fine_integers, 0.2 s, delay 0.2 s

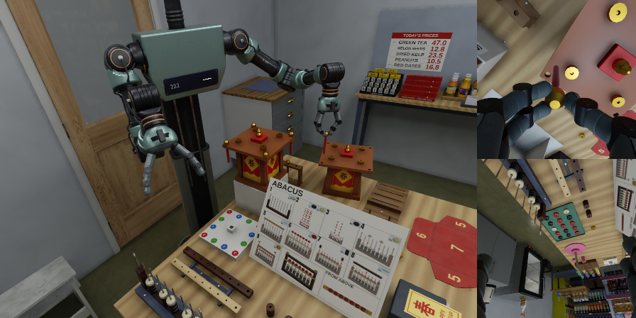R 541 -238 398, 56 0 -83, 0 100 0, 126, tips 0 -75 146, 12 74 147, -12 74 147. L 457 422 305, 9 -7 -99, 41 91 -3, 11, tips 0 15 145, 12 -13 146, -12 -12 147. Base. Camera 1142 -350 795, -76 39 -52, 50 86 -8
54100,-23791,39829,14,25418,-38,12610,0,-7491,14557,1151,7366,14673,-1152,7366,14673,45670,42236,30507,6397,29734,-797,1085,0,1534,14543,1152,-1287,14620,-1151,-1236,14696,0,0,0

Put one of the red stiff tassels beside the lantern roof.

54111,-23806,39800,12,25422,-29,12610,0,-7487,14559,1152,7360,14675,-1152,7360,14675,55986,47168,30829,-3653,30121,-248,27,0,184,13982,1152,-339,14273,-1152,-69,14213,-4,-5,4
